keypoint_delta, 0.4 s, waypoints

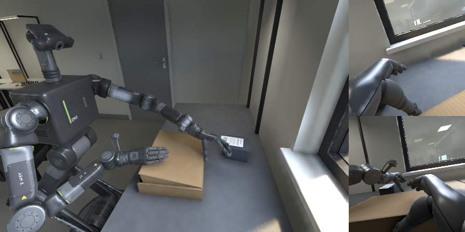R -113 505 638, 72 44 53, 69 -53 -50, 96, tips 15 -17 121, 21 106 124, 4 107 126, -12 107 121, -28 105 102. L 159 533 615, 24 82 -52, -88 41 25, 96, tips 15 8 124, 21 -105 125, 4 -106 126, -13 -107 122, -27 -102 104. Base. Camera 611, -3 45 89, 100 7 0

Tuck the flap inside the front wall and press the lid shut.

R491508502509494495495503503t498522506i500500500m500500500l500500500 L506498499498500500498502499t501517493i500498500m500500500r500500500l499497498 B500500500
